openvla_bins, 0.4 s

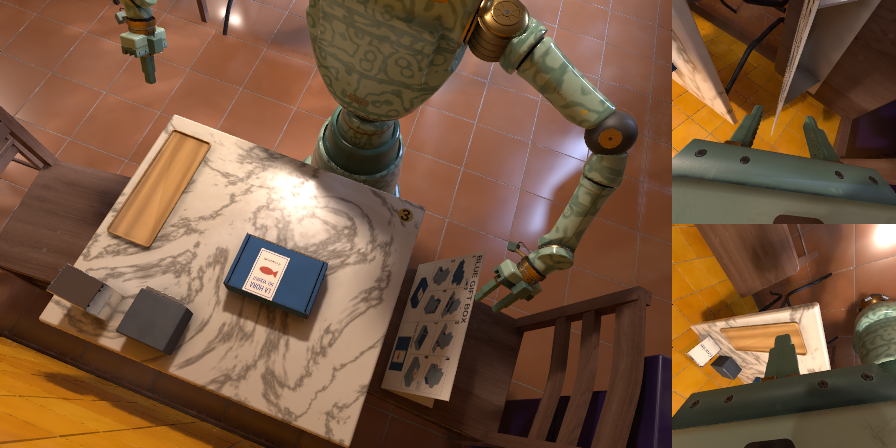R -495 -389 1168, -11 77 63, 39 -55 74, 0. L 392 202 1127, -59 65 47, 80 49 34, 57. Base. Camera 1857, 8 -39 -92

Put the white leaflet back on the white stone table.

128 128 128 128 128 128 0 101 159 151 128 128 128 133 128 128 128
